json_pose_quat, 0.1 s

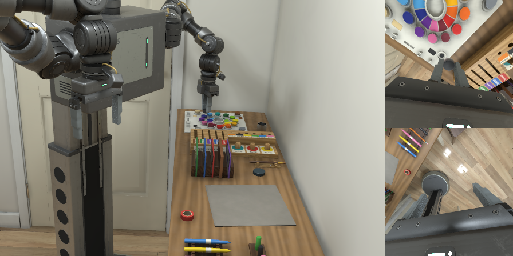R 360 -348 406, 0 0 -100, 0 -100 0, 110. L 53 574 117, 0 0 -100, 91 -42 0, 26. Base. Camera 1106 -1029 833, -53 75 -39, 81 59 5
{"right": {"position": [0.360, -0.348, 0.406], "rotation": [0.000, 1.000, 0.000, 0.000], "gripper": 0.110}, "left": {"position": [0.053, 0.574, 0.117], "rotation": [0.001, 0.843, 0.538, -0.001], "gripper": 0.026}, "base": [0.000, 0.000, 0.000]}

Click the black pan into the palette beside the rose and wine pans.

{"right": {"position": [0.361, -0.349, 0.406]}, "left": {"position": [0.026, 0.564, 0.083], "rotation": [0.001, 0.842, 0.539, -0.001], "gripper": 0.000}}
